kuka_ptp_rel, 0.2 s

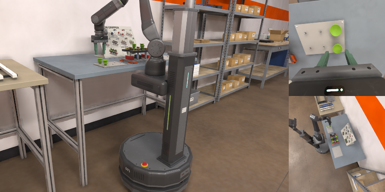R joints -42 25 101 0 54 42, 402 220 939, 0 -1 -100, -1 100 -1, 52. Torso joints 424. Base. Camera -908 1044 1153, 67 -66 -33, -69 -72 5

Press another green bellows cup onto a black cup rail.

PTP_REL {A1 -0.19, A2 1.19, A3 0.17, A4 0.00, A5 -1.36, A6 0.19}
